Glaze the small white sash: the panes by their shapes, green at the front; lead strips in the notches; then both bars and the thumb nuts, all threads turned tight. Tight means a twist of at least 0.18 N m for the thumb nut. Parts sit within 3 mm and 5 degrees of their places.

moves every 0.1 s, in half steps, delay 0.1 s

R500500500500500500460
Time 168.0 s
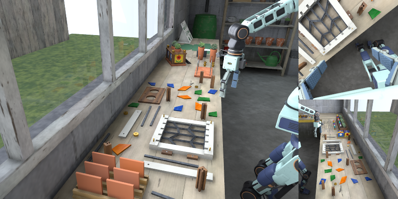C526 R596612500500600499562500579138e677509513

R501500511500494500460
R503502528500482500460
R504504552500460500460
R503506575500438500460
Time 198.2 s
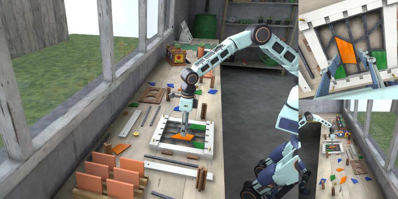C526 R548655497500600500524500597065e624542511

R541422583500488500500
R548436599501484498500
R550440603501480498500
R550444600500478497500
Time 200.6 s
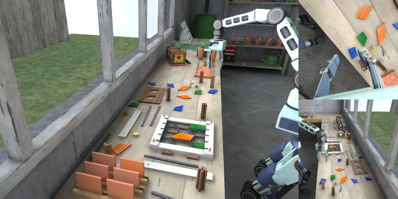C526 R617623637500600500418500557065e670535570

R532590568500490500500
R520614542500494500500
R509622523
R502616510
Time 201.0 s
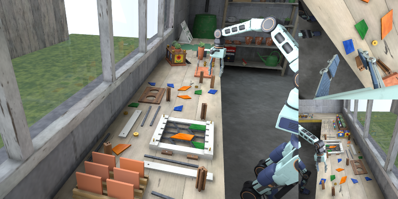C526 R622646648500600499415501552065e670548580

R502602507503500500500
R500574503
R500546500
R498520499
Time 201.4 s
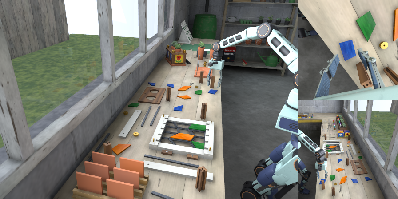C526 R622663649500600500415500552065e669555584

hold
R500500500
hold
hold
R500504500
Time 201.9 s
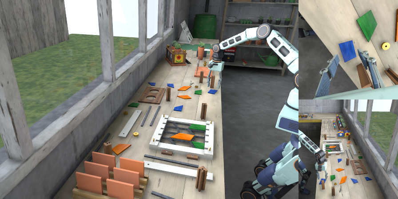C526 R622664649500600500415500552065e668555584

R498512499
R498522499
R498528499
R498528499
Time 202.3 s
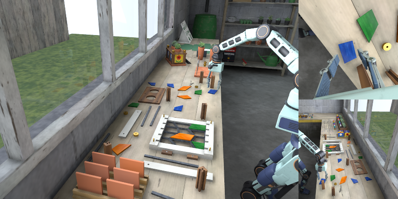C526 R622667648500600500415500552065e668557585

R498524499
R500514500
R500508500
R500504500
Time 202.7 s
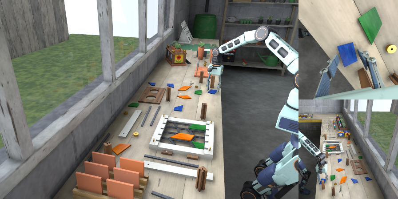C526 R622671648500600500415500552065e667559586

hold
hold
R500500500500500500481
hold
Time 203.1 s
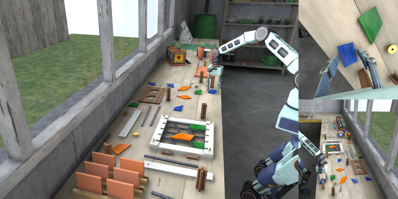C526 R622672648500600500415500552064e667559586

hold
hold
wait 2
R500500500500500500495
R500492500
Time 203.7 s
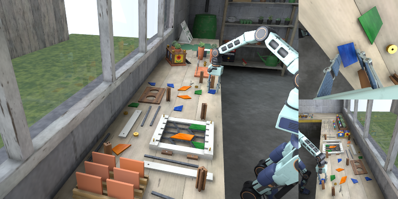C526 R622672648500600500415500552051e667559586

R500478500
R499442494
R497404487500502500500
R494384482500504500500
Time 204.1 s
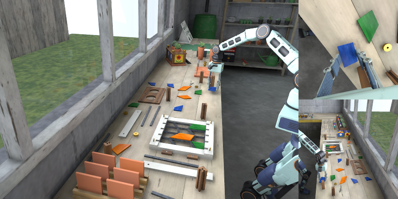C526 R621660647500600500415500553051e669552582

R492380478
R492382475498504499500
R490386468498506499500
R479408444500512500500
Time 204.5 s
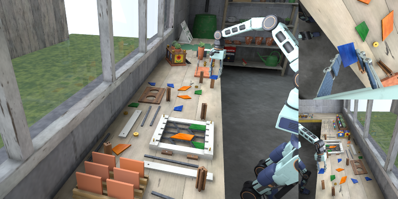C526 R619634642500600500417500556051e671539574

R468438417500518500500
R462470399498524499500
R458490388497528500500
R457502385497532500500
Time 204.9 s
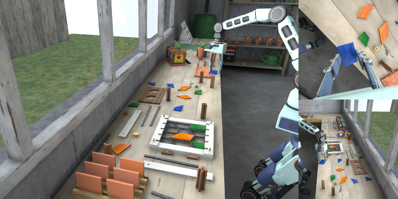C526 R612626621500600501428500569051e670527560

R457500385499534502500
R457500385500536500500
R459500386498538499500
R456502386497540500500
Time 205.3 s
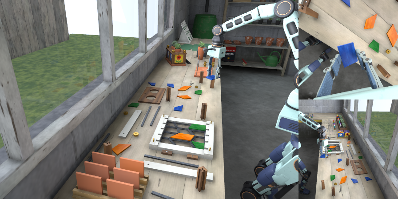C526 R602626596500600501449499586051e667520547

R456502386497542500500
R457504385499542502500
R457504385499542502500
R457504385499544502500
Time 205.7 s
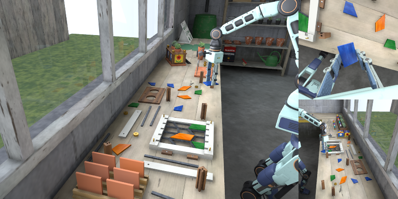C526 R593627571500600501478499598051e664517536

R458504388498544499500
R456504386497542500500
R458504388499542502500
R459506386499542502500
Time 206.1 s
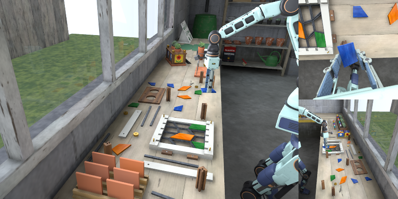C526 R584628547500600501510499599051e660516528

R457508385499540502500
R456518386497538500500
R456526389497536500500
R458530390499532502500
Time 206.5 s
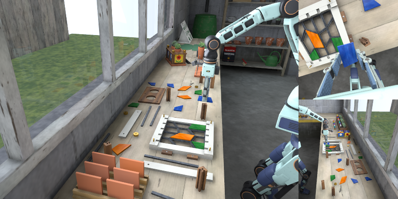C526 R575631522500600500538500593051e652519521

R459530389499530502500
R459532389499528502500
R458534393499526502500
R465540410499520502500
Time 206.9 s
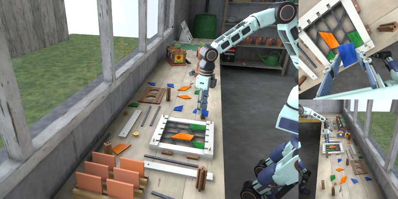C526 R566639498500600500556499583051e641525511

R473546432499512502500
R485544462499506502500
R496536486
R500518500
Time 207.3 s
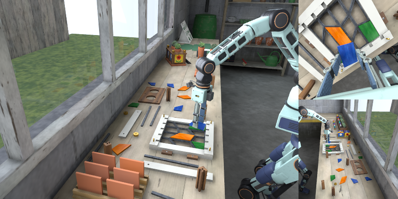C526 R562648488500600500561500579051e634530507

R500506503
hold
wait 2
B504497503
B512492509
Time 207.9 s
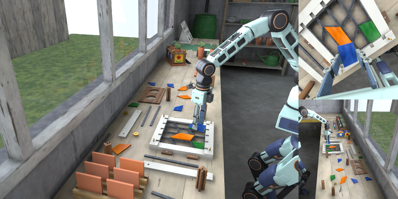C526 R562649488500600500561500579051e634530507

B522487517
B531482523
B538477528
B544473533
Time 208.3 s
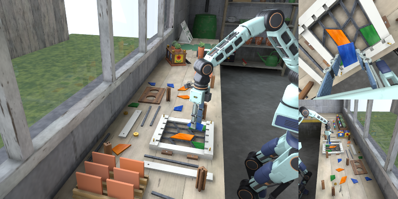C526 R559649492500600500557500582051e629530516

B550470538
B554468540
B556467542
B558466543
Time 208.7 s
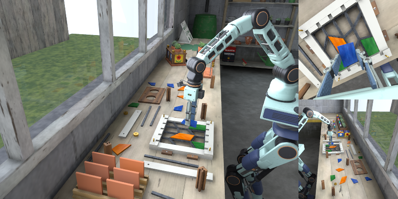C526 R551649500500600500547500588051e617530532

B557466543
B555468541
B552470539
B547472535
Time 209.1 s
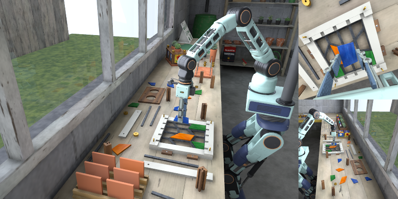C526 R542649507500600500535500594051e603530547

B541475531
B535479526
B527484521
B518489514
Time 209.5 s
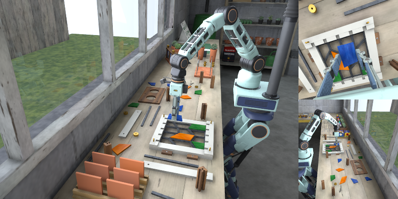C526 R534649511500600500527500596051e593530556

B508494507
hold
hold
hold
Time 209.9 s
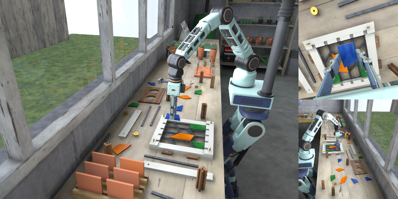C526 R533649512500600500525500597051e592530557

hold
hold
R500502500
R497510500
R496524502
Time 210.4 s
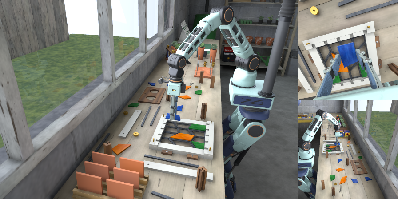C526 R533649512500600500525500597051e592531557

R494542501
R494554501
R496544502
R499524502
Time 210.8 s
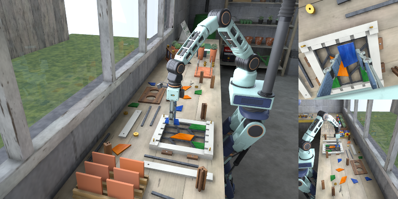C526 R532659512500600500525500597051e588535555

R500508500
hold
hold
hold
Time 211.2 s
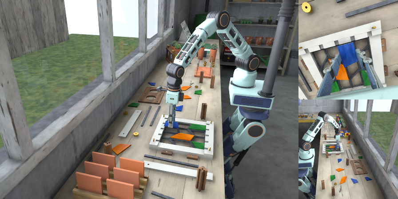C526 R532661512500600500525500597051e587536555

R501506498
R501516498
R500524500
R500526500
R500520500
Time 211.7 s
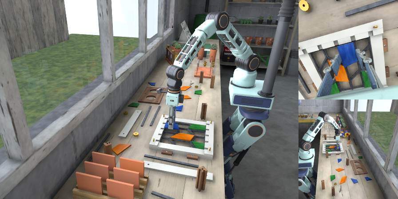C526 R532664512500600500525500597051e586538553

R502514501
R500506500
hold
hold
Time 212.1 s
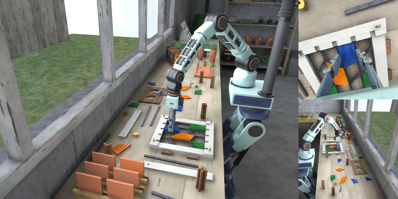C526 R532667512500600500525500597051e585539553

hold
R500500500500500500510
hold
hold
hold
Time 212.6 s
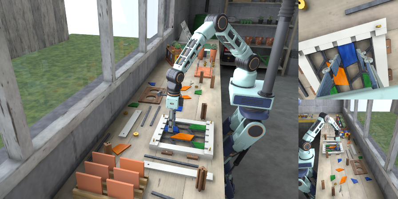C526 R532667512500600500525500597061e585539553

R500496500
R500490500
R498466506
R492430516
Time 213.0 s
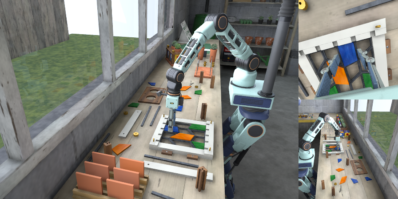C526 R532665512500600500525500597061e586537554

R478410536
R460416558
R445444579
R437474593500498500500
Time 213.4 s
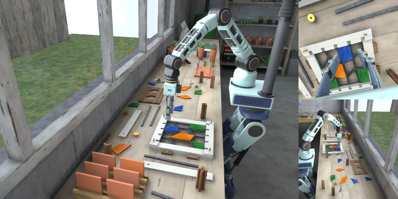C526 R526648521499600500525500597061e589531563

R433492598
R430498601
R432500599
R432502599
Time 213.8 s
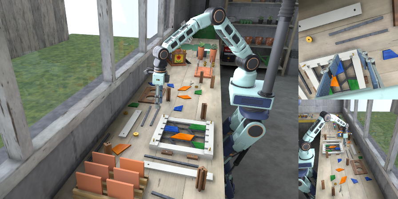C526 R511646543500600500524501597061e583534572

R432502599502498501500
R432500599
R433500600
R432500599500500500500
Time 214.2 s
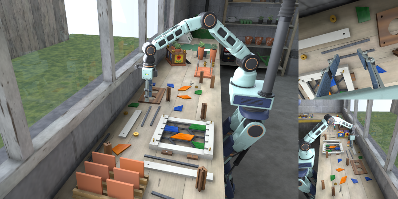C526 R496646564500600500523500597061e576543581

R434512596
R437532593
R449554575502498501500
R466570547
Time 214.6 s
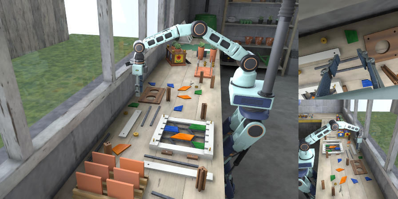C526 R483650585500600500523500597061e566558589

R481566523
R492550506
R497528500
R500512497
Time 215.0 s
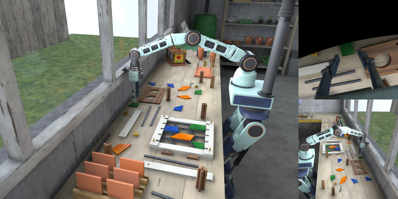C526 R479663589500600500522500598061e563566590

hold
hold
hold
hold
R500506500
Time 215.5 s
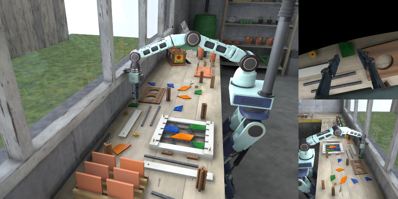C526 R479664589500600500522500598061e563566590

R500512500
R501522498
R500528497
R500528497
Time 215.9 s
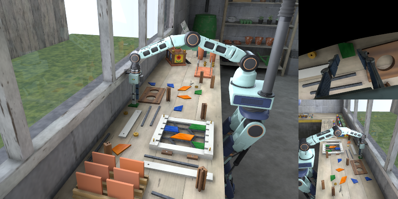C526 R479667589500600500522500598061e562568590

R498522499
R500514500
R500510500
hold
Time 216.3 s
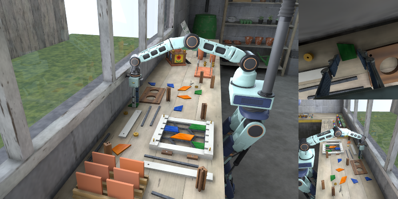C526 R479671589500600500522500598061e562570590

hold
hold
R500500500500500500485
hold
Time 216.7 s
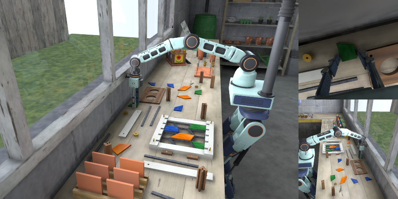C526 R479672589500600500522500598060e562570590

hold
hold
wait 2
R500496500500500500495
R500490500
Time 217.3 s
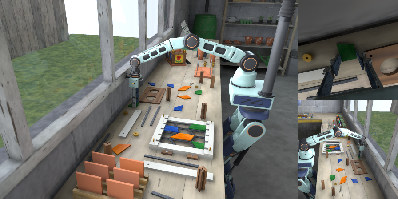C526 R479672589500600500522500598050e562570590

R505464497
R514426486
R529404467
R548410444
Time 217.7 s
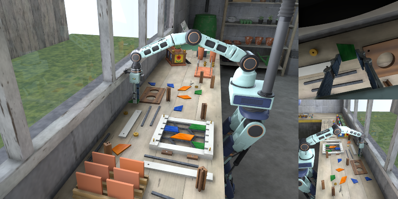C526 R482658585499600500522500598050e566559588

R562426427e549410478
R570438421
R574452416500502497500
R578464411
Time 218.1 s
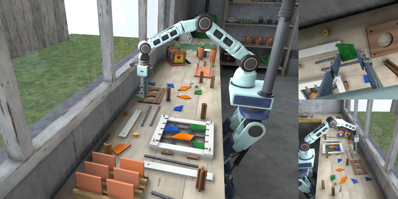C526 R497644569499600500523500597050e578540583

R579478407
R580490408
R580498408
R580500408498502499500
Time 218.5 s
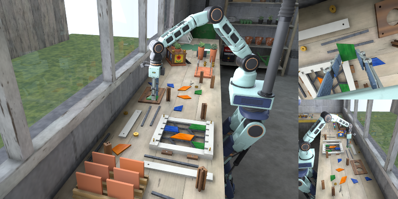C526 R514641549500600501523500597050e588530574

R582500407
R582500407
R580500408
R579500410
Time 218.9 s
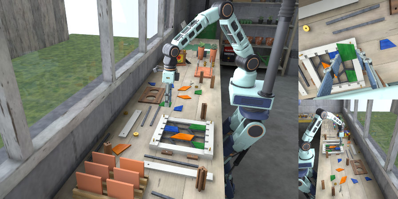C526 R532641529500600500524500597050e597524567

R580500408
R580498408500502500500
R580500408
R582500407
